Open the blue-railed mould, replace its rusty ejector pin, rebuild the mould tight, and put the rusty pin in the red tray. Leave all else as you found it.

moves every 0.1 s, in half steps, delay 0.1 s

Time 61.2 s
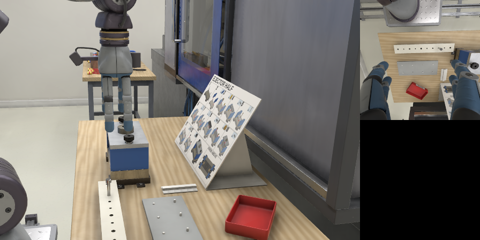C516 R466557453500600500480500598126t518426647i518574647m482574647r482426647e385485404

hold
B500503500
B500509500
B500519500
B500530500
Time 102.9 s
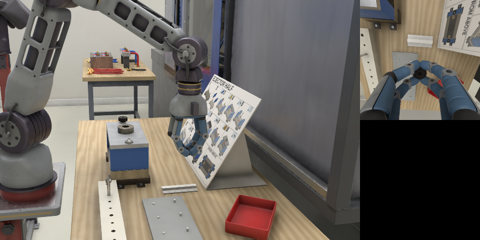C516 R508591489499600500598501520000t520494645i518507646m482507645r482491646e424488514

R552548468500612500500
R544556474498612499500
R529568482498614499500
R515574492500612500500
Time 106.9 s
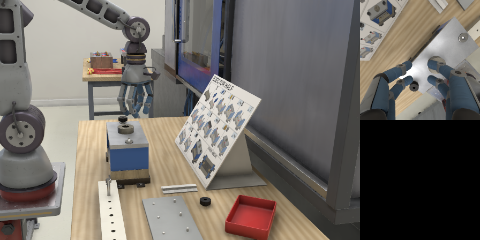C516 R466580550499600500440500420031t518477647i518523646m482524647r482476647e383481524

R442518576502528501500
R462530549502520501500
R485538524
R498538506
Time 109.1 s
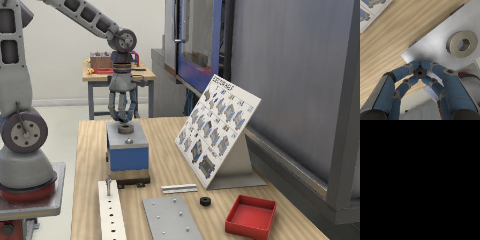C516 R455589563499600501471500404004t518490647i518511647m482511647r482489647e382481522

R500500500501370498500t500511495i500485493m500485493r500516492
R500498500500370497500
R500498500500372497500
R500498500501372498500t499508496m500488494
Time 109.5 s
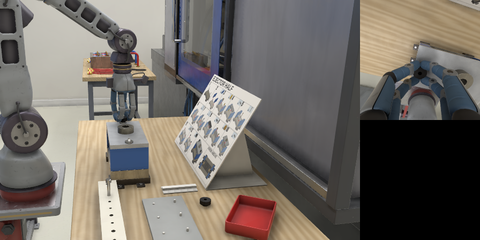C516 R455589563499600500557501418000t519494645i518508645m482508645r482491646e382481522

R500498500500370500500
R500498500500370500500
R500498500500370500500
R500498500500372500500
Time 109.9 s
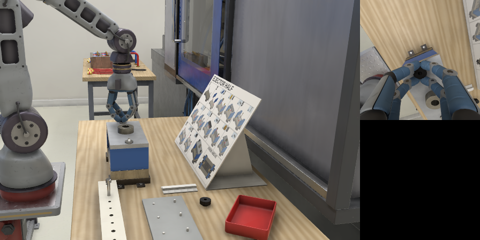C516 R455589563499600500600501493000t519494645i518508645m482507645r482492646e382481522

R500498500501370498500
R500498500501370498500
R500498500501370498500
R500498500498372499500
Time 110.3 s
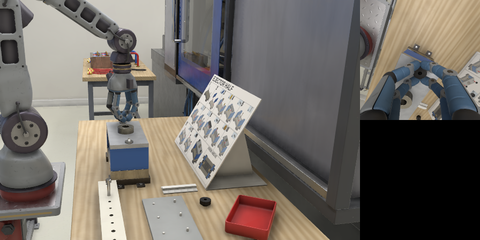C516 R455589563499600501568500573000t519494645i518508646m482507645r482492646e382481522

R500498500500372497500
R500498500500370500500
R500498500500370500500
R500498500500370500500
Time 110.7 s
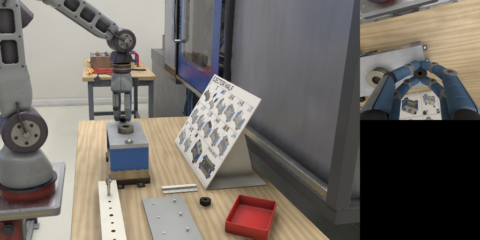C516 R455589563500600501486499599000t519494645i518508645m482508645r482492646e382481522

R500498500501370498500
R500496500501372498500
R500494500501372498500
R500494500501370498500
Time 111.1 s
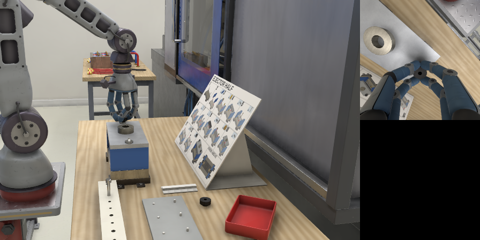C516 R455589563499600501414499551000t519494645i518508645m482508645r482492646e382481522

R500492500500378497500
R500492500500420497500
R500494500500466500500
hold
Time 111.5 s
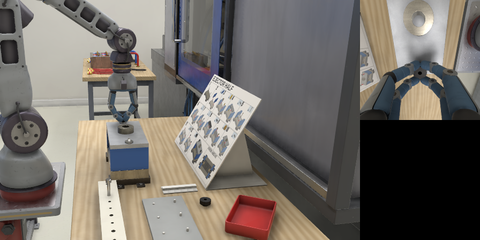C516 R455589563500600501403500476000t519494645i518509646m482508645r482492646e382481522

hold
Rr500513493
R500496500t499503498i500492496m500493497r500508496
R500498500500498500500t499495500i500502499m500503500r500498499
R500498500500506500500t499489501i500509501m500510501r500491501
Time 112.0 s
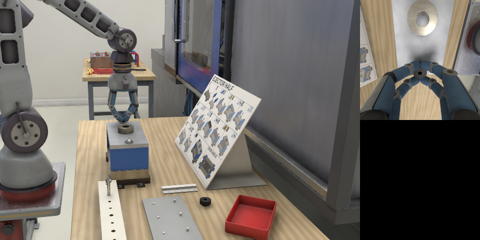C516 R455589563499600501404499473000t519493645i518509646m482508645r482492646e382481522

R500498500500548500500t499489501i500510501m500511501r500490501
R500500500500596500500t500490501i500510501m500510501r500490501
R500502500499622502500t500496501i500505501m500505501r500496501
R500502500499628502500t500500501i500501500m500501500r500499500
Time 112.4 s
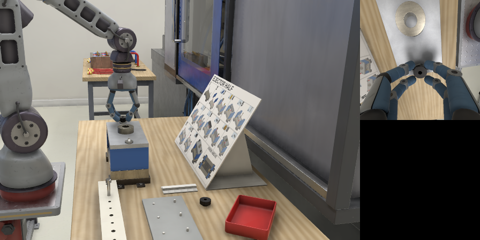C516 R455589563500600501400499504020t518481646i518518646m482518646r482482646e382481522

R500500500499628502500t500501500i500499500m500499500
R500500500500628500500r500501500
R500500500502630501500
R500500500502630501500
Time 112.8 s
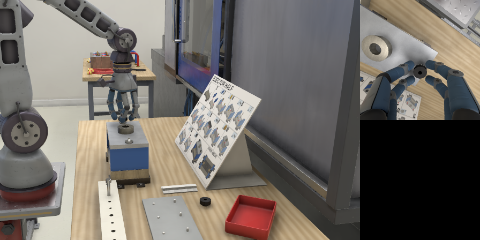C516 R455589563500600500440499580022t518481647i518519647m482519646r482481647e382481522

R500500500499630502500
R500500500499628502500
R500500500500628500500
R500500500500628500500
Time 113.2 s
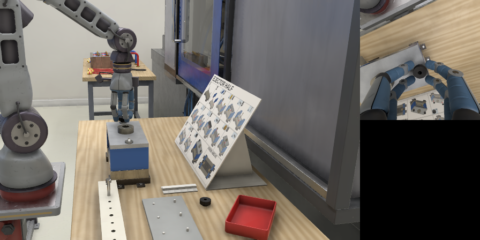C516 R455589563499600500525500597022t518481647i518519647m482519646r482482647e382481522

R500500500500628500500
R500500500500630503500
R498500499502630501500
R500500500500628500500
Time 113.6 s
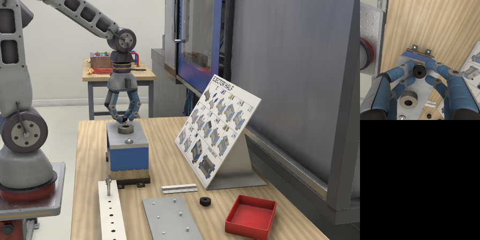C516 R455589563500600500591500542022t518481647i518519647m482519646r482482647e382481522

R500500500500628500500
R502500501499628502500
R500500500500630503500
R500500500500630500500
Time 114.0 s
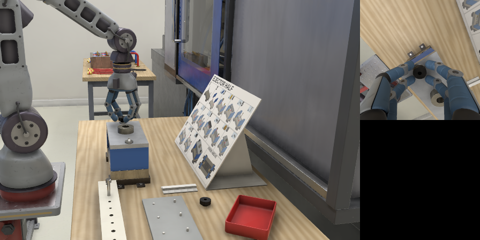C516 R455589563499600500589501455022t518481647i518519647m482519646r482482647e382481522

R498500499500630500500
R500500500499628502500
R500500500500628503500
R500500500500628500500
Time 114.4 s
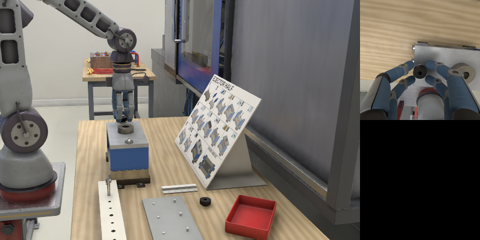C516 R455589563499600500521501402022t518481647i518519647m482519646r482482647e382481522

R500500500500628500500
R500500500499620502500
R500500500499580502500
R500500500500534500500
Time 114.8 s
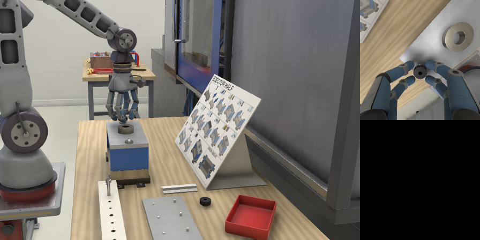C516 R455589563499600501439500421022t518481647i518519647m482519646r482482647e382481522

hold
hold
Rt500502500i500498500m500499500r500502500
R500500500500500500500t500505500i500495500m500496500r500505500
Rt500505500i500495500r500505500
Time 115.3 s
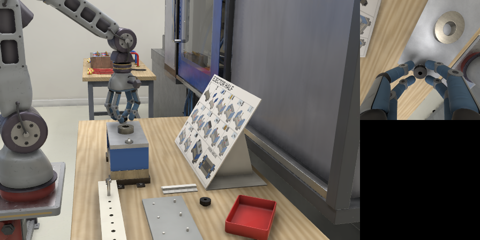C516 R455589563499600501427500431020t518482647i518518647m482518646r482482647e382481522

R500500500500502500500t500505500i500495500m500496500r500505500
Rt500505500i500495500m500495500r500505500
R500500500500494500500t500505500i500495500r500505500
R500500500500452500500t500505500i500495500m500495500r500505500
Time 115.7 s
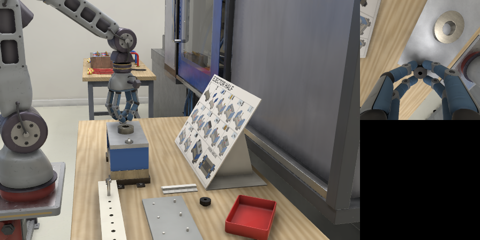C516 R455589563499600501427500432008t518489647i518512647m482513647r482488647e382481522

R500500500500404500500t500505500i500497500m500495500r500501500
R500500500498378499500t500505500i500500499m500495500
R500500500500372497500i500500499m500494499
R500500500501370498500t500502499i500497499m500496499r500503499
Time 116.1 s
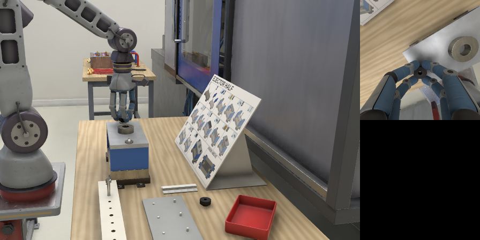C516 R455589563499600500482500402003t519492648i518512647m482510647r482488648e382481522

R500500500500370500500t499506497i500490497m500492496r500509496
R500500500500372500500t499510495i500484494m500487494r500516493
R500500500501372498500t499513493i500481491m500483491r500519491
R500500500501370498500t499512494
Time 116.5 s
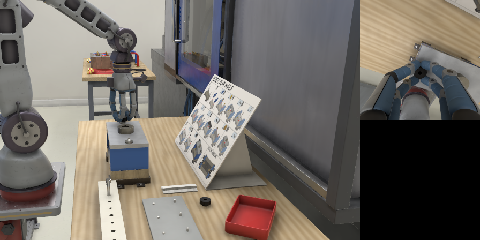C516 R455589563499600500566501425000t519495646i518509647m482507646r482492646e382481522

R500498500501370498500
R502498501500370500500m500485493
R502498501500372500500
R500498500500372500500
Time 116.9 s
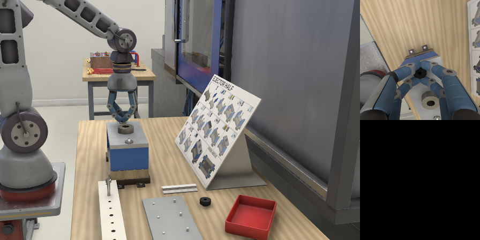C516 R455589563499600500600501504000t520495646i518508646m482506645r482493646e382481522

R500498500501370498500
R500498500501370498500
R500498500501370498500
R500498500500372500500
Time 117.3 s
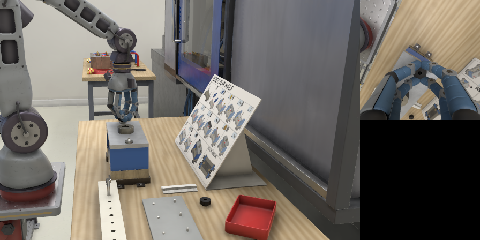C516 R455589563499600501559500580000t520495646i518508646m482506646r482493646e382481522

R500498500498372499500
R500498500500370497500
R500498500501370498500
R500498500500370500500
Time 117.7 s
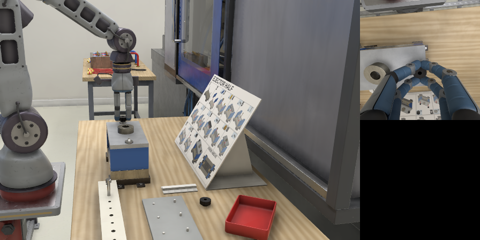C516 R455589563500600501474499597000t520496646i518508646m482506646r482493646e382481522

R500498500500370500500
R500496500501370498500
R500496500501372498500
R500494500500372497500
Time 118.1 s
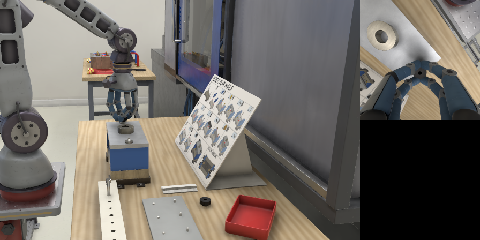C516 R455589563499600501409499540000t520496646i518508646m482506646r482493646e382481522

R500494500500380497500
R501494498500420500500
R501494498500466500500
hold
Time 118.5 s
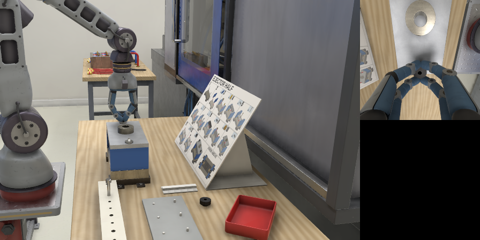C516 R455589563499600501403499474000t520496646i518508646m482506646r482493646e382481522

R500494500
hold
Rt499508496i500486494m500488494r500513494
R501496498500500500500t499499498i500495497m500497497r500503497
R501498498t499489500i500506500m500508500r500492500
R500498500500498500500t499486501i500510500m500512501r500489501
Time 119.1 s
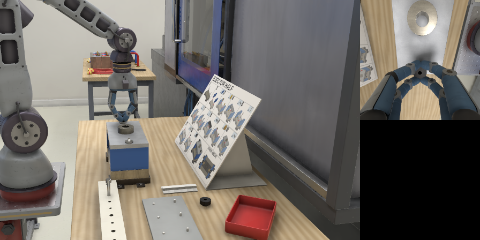C516 R455589563499600501404499473000t520495646i518509646m482507646r482493646e382481522

R502498501500524500500t499486502i500511501m500512501r500488502
R500500500500574500500t499492501i500509501m500509501r500490502
R500502500500612500500t499498500i500503500m500503500r500497500
R498502499500626500500t500501500m500499500
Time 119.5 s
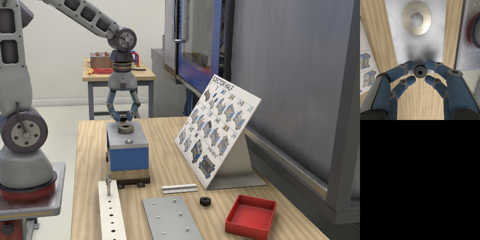C516 R455588563499600501400499493023t519480647i518519647m482519647r482481647e382481522

R500502500500628503500i500498500
R500500500500630503500m500499500r500501500
R500500500500630503500
R500500500500628500500
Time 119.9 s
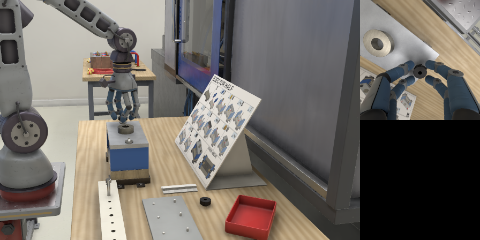C516 R455589563499600501431499573022t519481647i518519647m482518647r482481646e382481522

R500500500500628500500
R500500500499628502500
R500500500500630503500
R500500500499630502500
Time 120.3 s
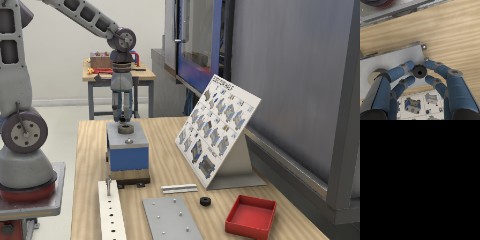C516 R455588563500600501513499599021t519481647i518518647m482518647r482481647e382481522

R500500500500628500500
R500500500500628500500
R500500500500630500500
R500500500500630503500
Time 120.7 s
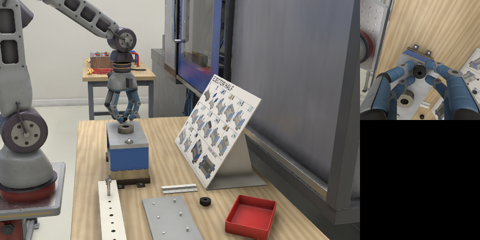C516 R455589563500600500586500552021t519481647i518518647m482518647r482481647e382481522

R500500500500628503500
R500500500500628500500
R500500500500628500500
R500500500500628500500
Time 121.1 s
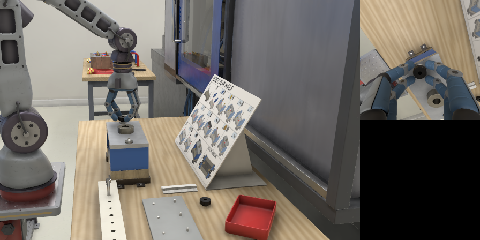C516 R455589563499600500594501466021t519481647i518518647m482518647r482481647e382481522

R500500500499630502500
R500500500499630502500
R500500500499628502500
R500500500500628500500
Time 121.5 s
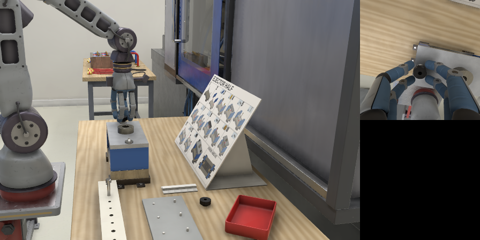C516 R455589563499600500532501405021t519481647i518518647m482518647r482481647e382481522

R500500500500628500500
R500500500500630500500
R500500500499602502500
R500500500500554500500
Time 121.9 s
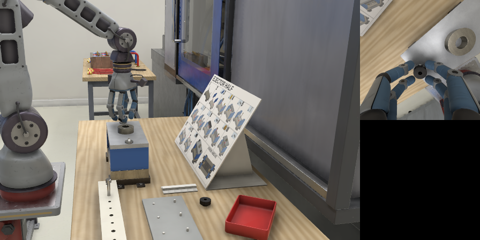C516 R455589563499600501446500416021t519481647i518518647m482518647r482481647e382481522

R500500500500516500500
hold
hold
R500500500500500500500t500502500i500498500m500498500r500502500
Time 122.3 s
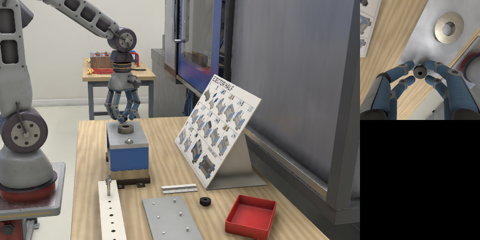C516 R455589563499600500428500431021t519481647i518518647m482519647r482481647e382481522

Rt500505500i500495500m500495500r500505500
R500500500500502500500t500505500i500495500
Rt500505500i500495500m500495500r500505500
Rt500505500i500494500m500495500r500505500
R500500500500494500500t500505500i500494500m500495500r500505500
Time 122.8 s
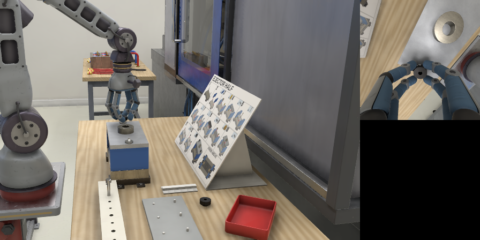C516 R455589563499600500427500432011t519486647i518514647m482514647r482486647e382481522

R500500500500452500500t500505500i500497500m500499500r500505500
R500500500500404500500t500502499i500495498m500496498r500504498
R500500500500378500500t500505497i500490495m500490495r500511495
R500500500501372498500t500508495i500484492m500484493r500516492
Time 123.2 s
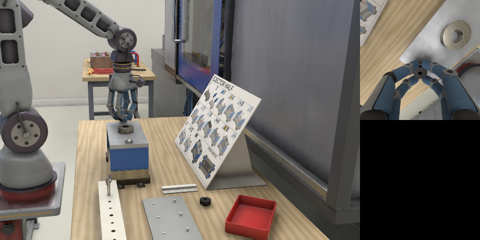C516 R455589563499600500452500412003t519492647i518511647m482511647r482489647e382481522

R500498500501370498500t499509495i500484492m500484493r500516492
R500498500501370498500
R500498500500372500500t499508496
R500498500500372500500
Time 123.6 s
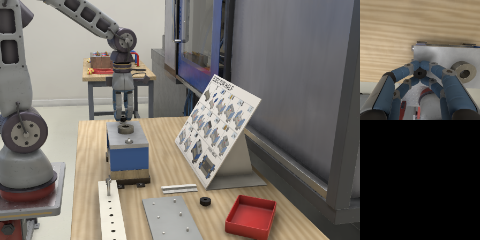C516 R455589563499600500538501407000t519493645i518507645m482508645r482491645e382481522

R500498500501370498500
R500498500501370498500
R500498500501370498500
R500498500500370500500
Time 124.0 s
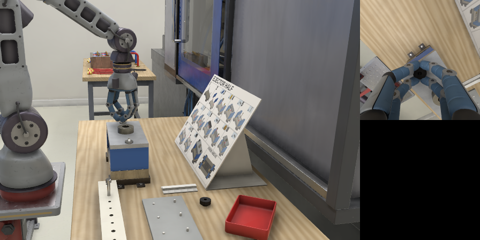C516 R455589563499600501596501471000t519493645i518507645m482508645r482491645e382481522

R500496500501372498500
R500498500501372498500
R500498500501372498500
R500498500498370499500
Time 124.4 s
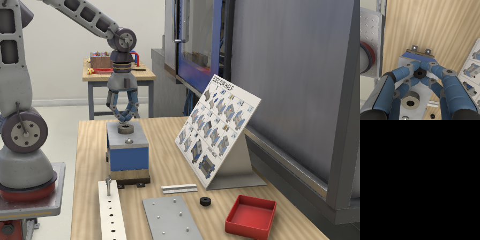C516 R455589563500600501583500556000t519493645i518507645m482508645r482491645e382481522

R500498500498370499500
R500498500500370500500
R500496500500372500500
R501496498501372498500
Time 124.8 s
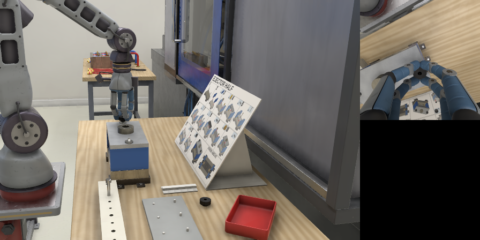C516 R455589563499600500507500600000t519493645i518507645m482508645r482491645e382481522

R501498498501370498500
R500498500501370498500
R500496500500370500500
R500494500498370499500
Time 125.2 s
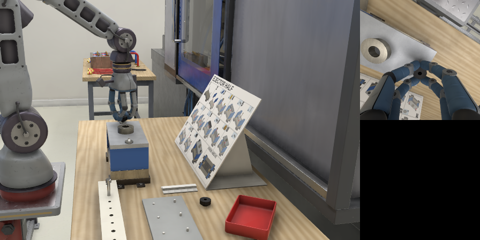C516 R455589563499600501427499568000t519493645i518507645m482508645r482492645e382481522

R502494501500370497500
R500492500501380498500
R500492500500422500500
R502492501500466500500
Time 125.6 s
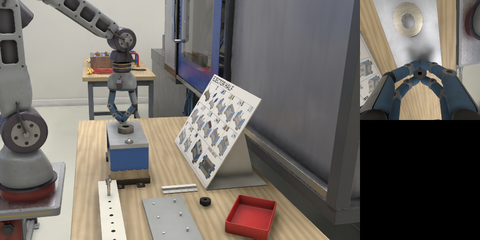C516 R455588563499600501401499487000t519493645i518507645m482508645r482491645e382481522

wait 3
R500494500t500504498i500492497m500493497r500507497
R500496500t500501500i500499500m500499500r500501500
R502498501500500500500t500499500i500501500m500501500r500499500
R502500501500506500500
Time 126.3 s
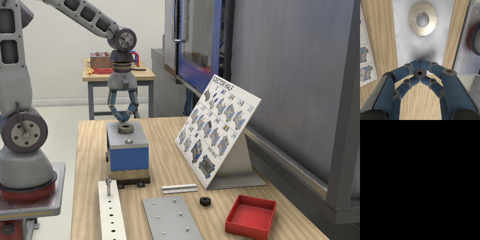C516 R455588563499600501404499473000t520493645i518508646m482509646r482491646e382481522

R500500500500548500500t500499499i500500499m500500499r500499499
R500500500500596500500t500498500i500500499m500500499
R500500500500622500500t499495500i500505499m500504499r500495500
R500500500499628502500t499490501i500509500m500508500r500491501
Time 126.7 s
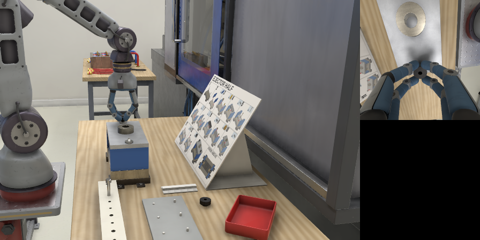C516 R455588563499600501400499504003t520491645i518510646m482511646r482490645e382481522

R500500500500630503500i500511500m500509500r500489501
R500500500500630503500t500495501i500508501m500505501r500494501
R500500500500628500500i500502501r500499501
R500500500499628502500m500499500
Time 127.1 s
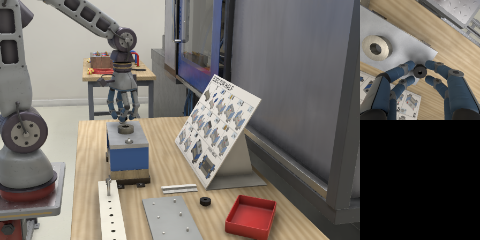C516 R455588563499600501440499580022t519482646i518520646m482519646r482480646e382481522

R500500500499628502500m500499500r500502500
R500500500499630502500
R499500502500630500500i500499500
R500500500500630500500
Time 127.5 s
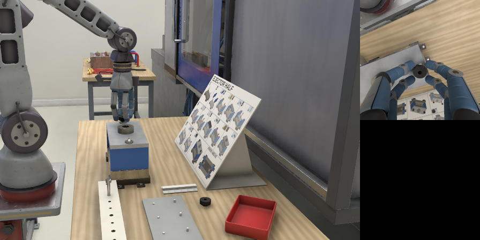C516 R455588563499600500524500597022t519481646i518519647m482519646r482481647e382481522

R500500500500628500500
R500500500502628501500
R500500500502628501500
R500500500499628502500
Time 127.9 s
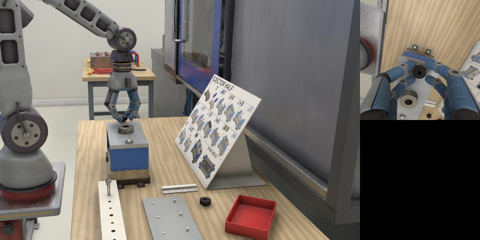C516 R455588563500600500591500542021t519482646i518519647m482519646r482482647e382481522

R500500500499628502500
R500500500500630500500
R498500499500630500500
R500500500499628502500
